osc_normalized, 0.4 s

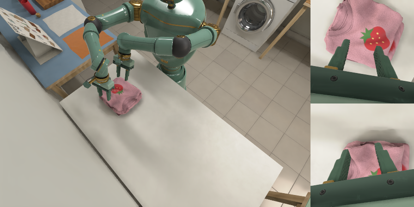R 660 -125 206, 34 0 -94, 0 -100 0, 46. L 503 -112 203, 47 -1 -88, 0 -100 1, 46. Base. Camera 860 322 948, -36 -22 -91, -48 88 -2

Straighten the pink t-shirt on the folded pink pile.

[0.000, 0.000, 0.000, 0.000, 0.000, 0.000, 0.16, 0.000, 0.000, 0.000, 0.000, 0.000, 0.000, 0.16, -0.119, -0.157, -0.198]
